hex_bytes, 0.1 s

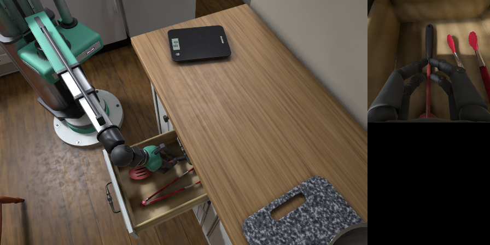R -49 978 418, 62 74 25, 38 0 -93, 0, tips 19 -8 147, 18 8 146, -18 11 147, -18 -12 148. Camera 1601, 0 85 52, 100 0 0

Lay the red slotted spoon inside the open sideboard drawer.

800800800800800800F678007E6800800822802800800800800800800
